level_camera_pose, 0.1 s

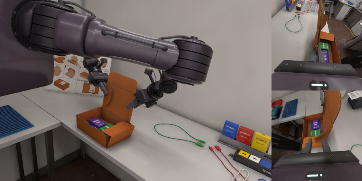R 18 410 853, -61 70 37, 65 18 74, 32. L -114 433 1034, 53 54 -66, -68 -20 -71, 6. Base. Camera 1387, 3 37 93, 100 -8 0
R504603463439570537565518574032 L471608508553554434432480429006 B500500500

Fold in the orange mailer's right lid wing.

R501603463442570541565510575024 L471608507557555439432489427000
